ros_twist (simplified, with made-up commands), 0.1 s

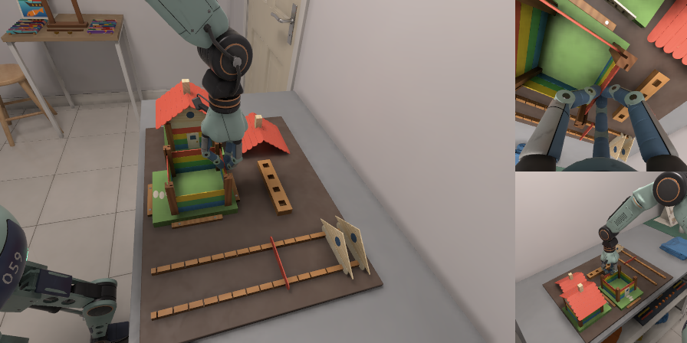R 488 109 904, -1 0 -100, 100 1 -1, 0, tips 0 -8 146, 5 4 146, -5 4 146. Base. Camera 409 -334 1320, 25 67 -70, 96 -27 8

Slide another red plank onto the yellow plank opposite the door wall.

twist: {linear: {x: 0.000, y: 0.000, z: 0.000}, angular: {x: 0.00, y: 0.00, z: 0.00}}
gripper: {position: 0.030}
thumb: {thumb_x: 0.000, thumb_y: 0.000, thumb_z: 0.000}
index: {index_x: 0.000, index_y: 0.000, index_z: 0.000}
middle: {middle_x: 0.000, middle_y: 0.000, middle_z: 0.000}
cmd_vel: {linear: {x: 0.000, y: 0.000}, angular: {z: 0.00}}
